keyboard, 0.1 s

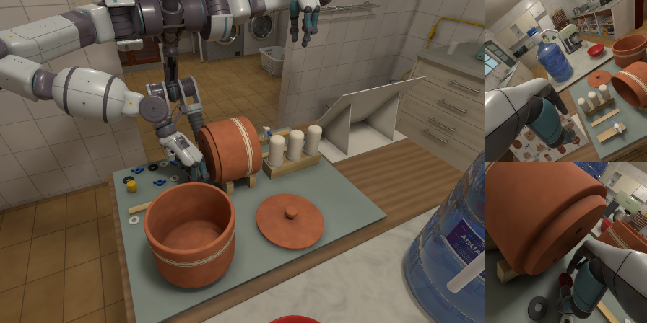R -154 620 647, 0 100 -1, 74 -1 -67, 17, tips 24 32 134, 26 83 136, 9 55 81. L 201 258 964, 0 100 0, -43 0 90, 21, tips 21 -30 153, 23 -86 155, 8 -55 93. Base. Camera 656, 1 64 77, 100 -2 0

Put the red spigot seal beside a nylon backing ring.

R> f1 x4
